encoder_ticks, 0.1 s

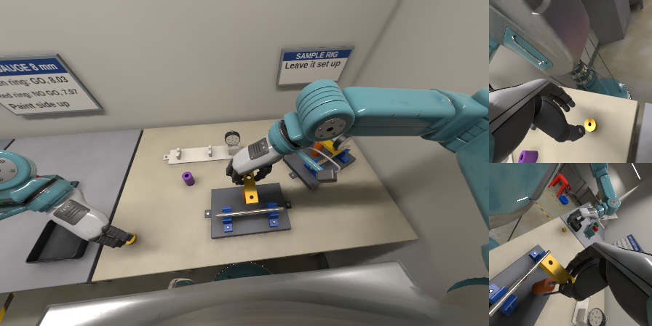R joints 90 42 -82 133 80 -59 -2, 355 -40 958, 12 0 -99, -2 100 0, 23, tips 14 29 124, 20 66 125, 4 67 125. L joints 43 85 -50 126 115 -77 -89, 279 300 882, 0 0 -100, 53 85 0, 42, tips 15 -18 124, 21 -75 125, 5 -75 125. Torso joints 265. Base. Head -6 55. Camera 157 -7 1309, 57 -6 -82, -10 -99 0
3072,2528,1111,3557,2960,1381,2022,23,14,29,124,20,66,125,4,67,125,2538,3010,1483,3481,3353,1177,1034,42,15,-18,124,21,-75,125,5,-75,125,265,0,0,2048,1980,2671

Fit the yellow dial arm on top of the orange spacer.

3051,2525,1098,3563,2923,1388,2037,8,15,47,119,20,55,122,4,60,122,2538,3011,1483,3481,3354,1178,1033,42,15,-18,124,21,-75,125,5,-75,125,265,0,0,2048,1980,2671
